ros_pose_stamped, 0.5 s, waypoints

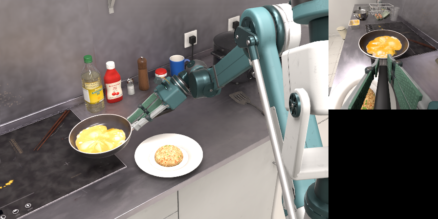R 945 -72 145, 23 79 -57, 96 -28 0, 27. Camera -216 584 1081, 69 -47 -55, -58 -81 -4
pose: {position: {x: 0.9453, y: -0.0716, z: 0.1453}, orientation: {x: -0.709, y: -0.533, z: -0.371, w: 0.275}}
gripper: {position: 0.0272}

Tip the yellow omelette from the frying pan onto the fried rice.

pose: {position: {x: 0.8851, y: -0.1785, z: 0.1604}, orientation: {x: -0.720, y: -0.536, z: -0.352, w: 0.265}}
gripper: {position: 0.0000}
